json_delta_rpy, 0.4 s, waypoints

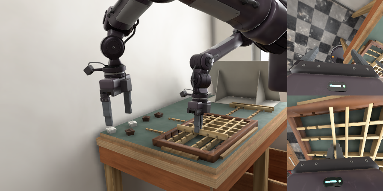R 436 -17 70, 0 17 -99, -1 -99 -17, 7. L 476 374 236, 0 0 -100, 31 -95 0, 110. Base. Camera -96 867 462, 67 -71 -22, -74 -67 -8

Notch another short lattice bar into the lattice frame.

{"right": {"position": {"x": 0.3, "y": 3.5, "z": -5.8}, "rotation": {"roll": -9.2, "pitch": -0.3, "yaw": 0.0}, "grip": 0.00}, "left": {"position": {"x": 0.3, "y": 0.6, "z": -0.3}}, "base": {"forward": 0.0, "left": 0.2, "turn_left": 0.0}}
